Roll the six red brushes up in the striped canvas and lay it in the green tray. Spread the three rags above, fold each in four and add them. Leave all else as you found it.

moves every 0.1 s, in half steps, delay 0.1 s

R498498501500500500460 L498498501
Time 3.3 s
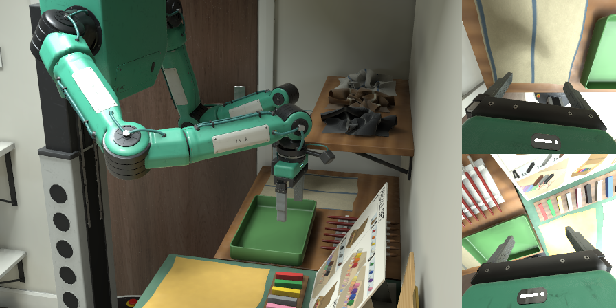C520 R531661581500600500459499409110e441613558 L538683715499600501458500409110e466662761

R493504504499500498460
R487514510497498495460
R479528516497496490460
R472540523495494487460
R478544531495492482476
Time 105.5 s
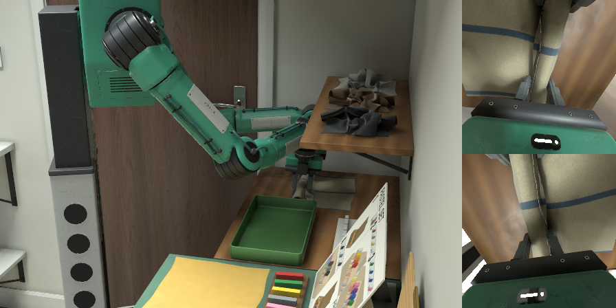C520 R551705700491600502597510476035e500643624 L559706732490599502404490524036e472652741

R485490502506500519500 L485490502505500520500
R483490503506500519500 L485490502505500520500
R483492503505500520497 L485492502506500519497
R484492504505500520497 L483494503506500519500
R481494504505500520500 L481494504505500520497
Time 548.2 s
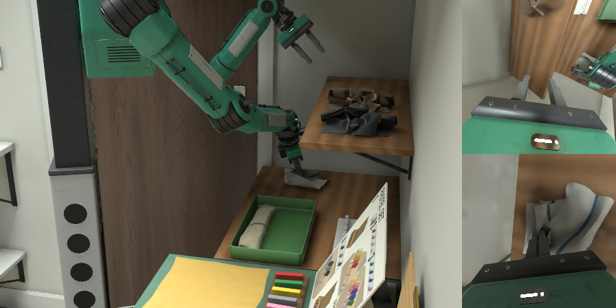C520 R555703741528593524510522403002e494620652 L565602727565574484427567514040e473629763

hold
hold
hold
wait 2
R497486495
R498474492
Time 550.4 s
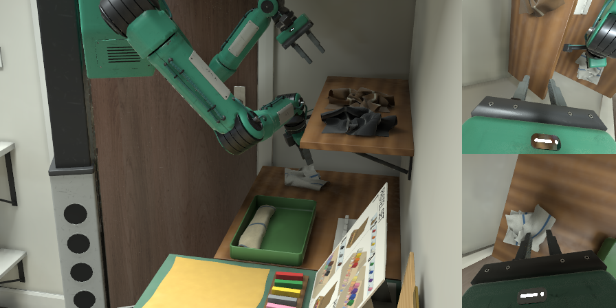C520 R558682716532592523527514405030e501623619 L565602727565574484427567514040e473629763

hold
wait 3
R498500501
hold
hold
hold
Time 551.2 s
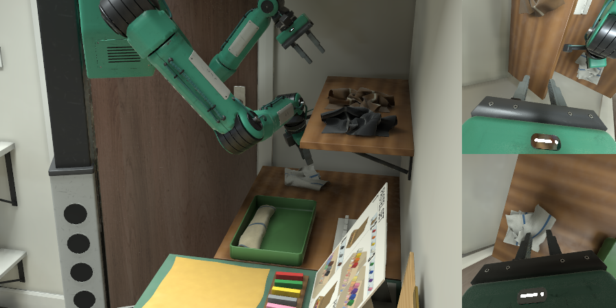C520 R558682716532592523527514405030e501623619 L565602727565574484427567514040e473629763

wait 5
R507504500498496497505
R515514503498492492500
R526524508496486489500e513488515
R530530513496482484500
R535532512496480484500
R532536512496480484500
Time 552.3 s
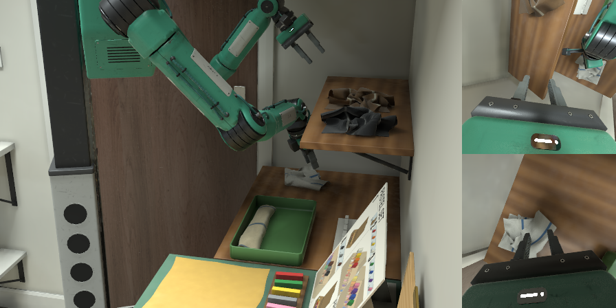C520 R564688718538589524539508408035e503621623 L565602727565574484427567514040e473629763

R535532512496480484500
R532532512496482484500
R528530509497490490500
R518530508
R513526506
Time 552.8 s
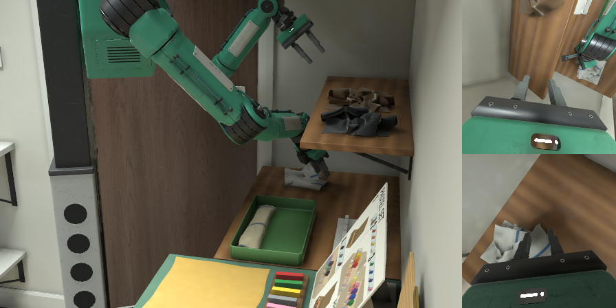C520 R573698721544586526551500414035e503619632 L565602727565574484427567514040e473629763

R512526505
R508520502
R503512501
R499510498
R496510498
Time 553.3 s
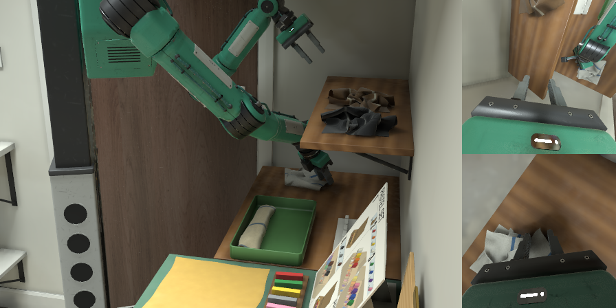C520 R575703723544586526551500414035e503619638 L565602727565574484427567514040e473629763

R496508498
R497506499
hold
hold
hold
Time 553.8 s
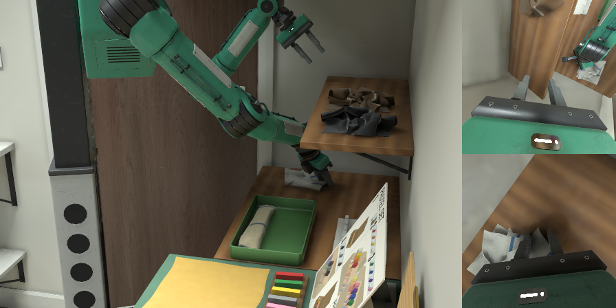C520 R575705723544586527551500414035e502619638 L565602727565574484427567514040e473629763

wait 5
R498504497498500501494
hold
R500506496499500498494
hold
R498504492498500501494
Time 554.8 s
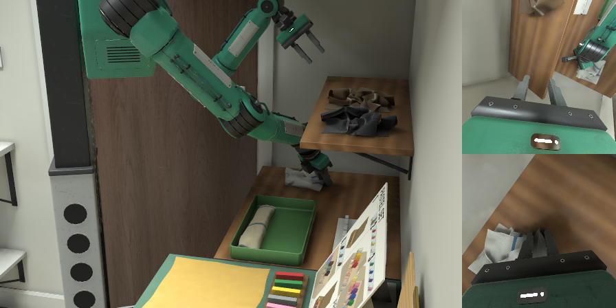C520 R575705723544585527552501414023e502619638 L564601727565574484427567514040e473629763

hold
R499506494498500501494
hold
R499504494497502499496
hold
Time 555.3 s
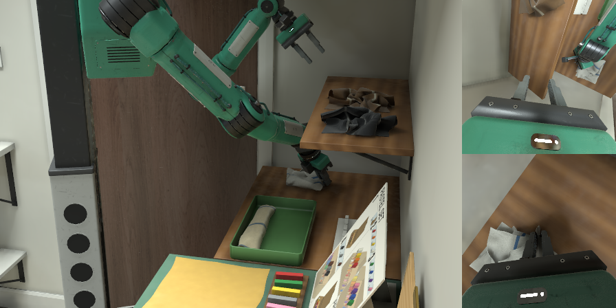C520 R575705723544586528552501415007e502619639 L564601727565574484427567514040e473629763

R499506494498500501497
hold
hold
hold
R498504492499500498497
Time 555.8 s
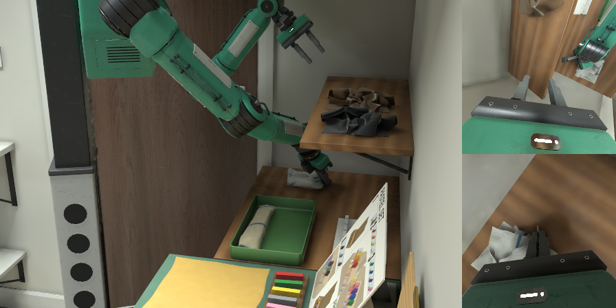C520 R575705723544586527552501415003e502619639 L564601727565574484427567514040e473629763

hold
R499506494498502501500
R499506494498502501504
hold
hold
hold
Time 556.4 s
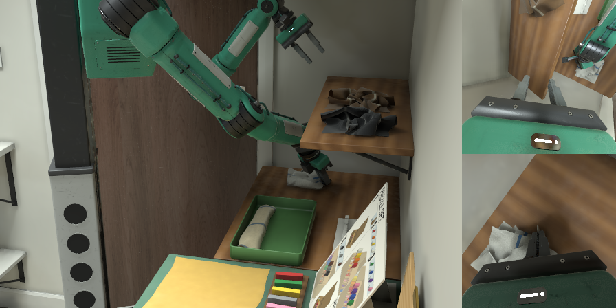C520 R575705723544585527552500414003e502619639 L564601727565574484427567514040e473629763

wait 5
R497498495498500501500
R496492498498498501500
R497482502500496500500
R497470506500496500500e512488493
R496466509500496500500
R495468512500494500500
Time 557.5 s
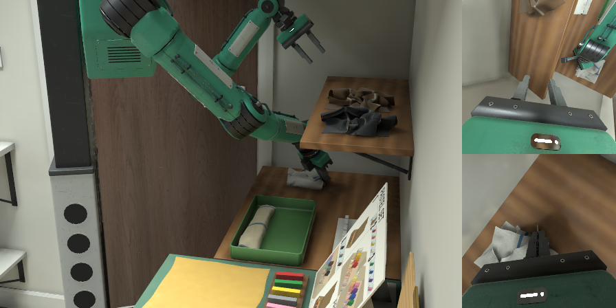C520 R575701724543586527554500416002e504618636 L565601727565574484427567514040e473629763

R493474516500492500500
R491478521502490499500
R490482527502488499500
R491488528502488499500
R492490530501488497500
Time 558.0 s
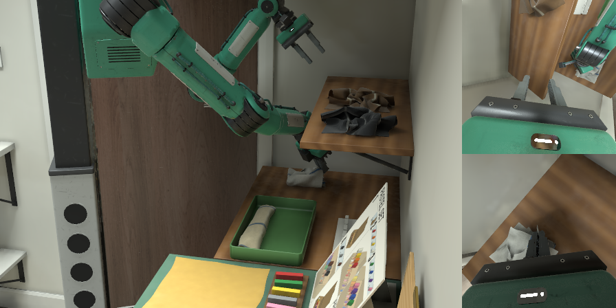C520 R573695730541585532561500421002e505616637 L565602727565574484427567514040e473629763

R490494531502488499500
R490496531502488499500
R491500528502490499500
R489504529501490497500
R490510527501490497500
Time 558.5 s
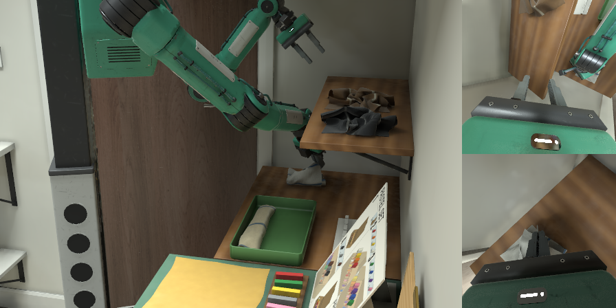C520 R571695738539585537568500427002e504615644 L565602727565574484427567514040e473629763

R490512527502490499500
R491512524502492499500
R491508521500494500500
R492506514500496500500
hold
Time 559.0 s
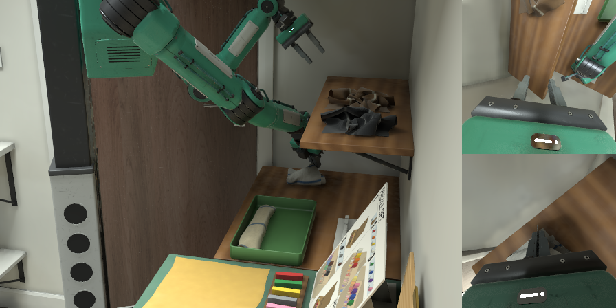C520 R570698745536584540574500432002e502613653 L565602727565574484427567514040e473629763

R497500499500498500500
hold
R496496498
hold
hold
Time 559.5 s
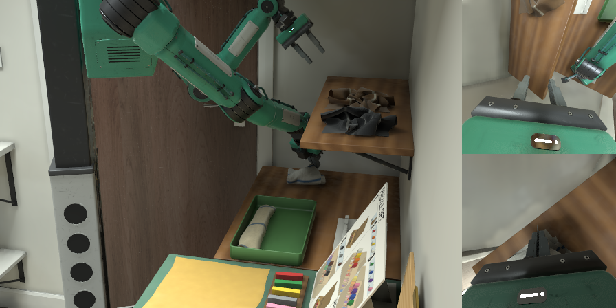C520 R569699746536584540574500433002e502613653 L565602727565574484427567514040e473629763

hold
hold
hold
hold
R495496496
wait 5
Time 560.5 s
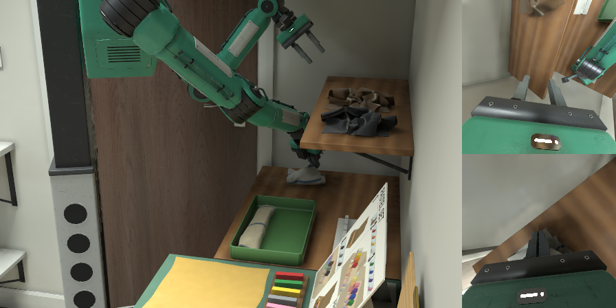C520 R569699745536584540574500433002e502613652 L565602727565574484427567514040e473629763

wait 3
R499502498
R500510500
R500512500
R499510498
R498506497
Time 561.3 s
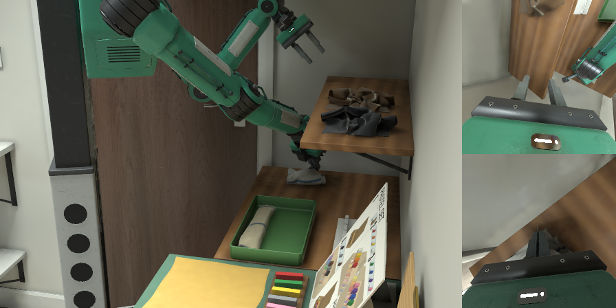C520 R570701746536584540574500433002e501612656 L565602727565574484427567514040e473629763

hold
hold
R498496497
hold
R496496498502500499522
hold
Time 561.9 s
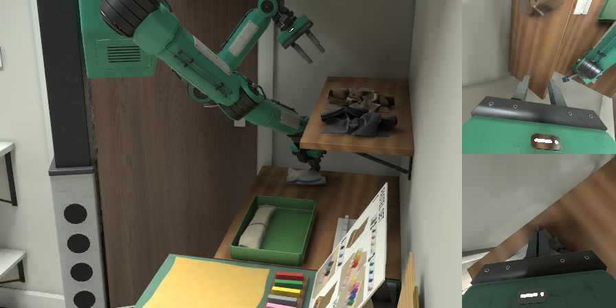C520 R570702746536584541574500433012e501612657 L565602727565574484427567514040e473629763

hold
hold
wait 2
R495484496500502500500
R493470492
R488456484500506500500e521506449
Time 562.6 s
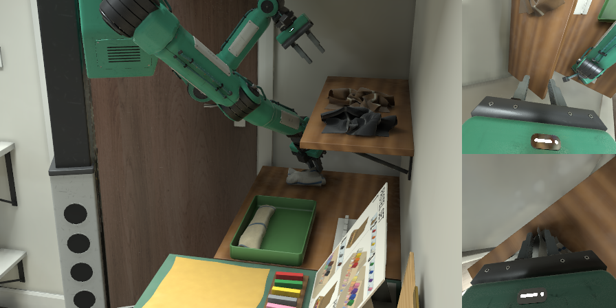C520 R570700746537584540574500432024e502613653 L565602727565574484427567514040e473629763

R483450475498510501500
R478454466499516505500
R473464460499522510500
R470470452497526511500
R468470449497528511500
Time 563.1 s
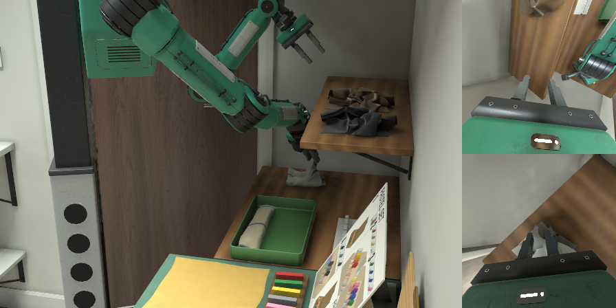C520 R565690738538586534564502423024e505617637 L565602727565574484427567514040e473629763

R469474446497528511500
R469476446498526513500
R472480447498528513500
R472488447497528511500e496510468
R476494449497528511500
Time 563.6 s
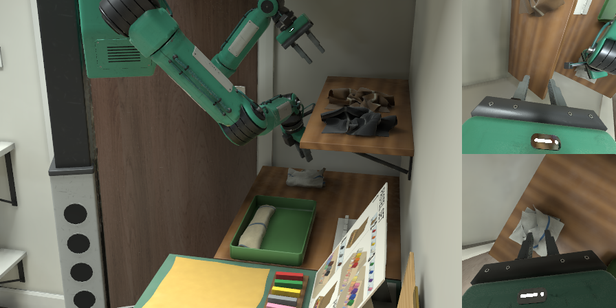C520 R557684724536591522541506409024e502621625 L565602727565574484427567514040e473629763

R477496448497530511500
R478498450499530510500
R478500450499528510500
R483498459498522508500
R488498470500516507500
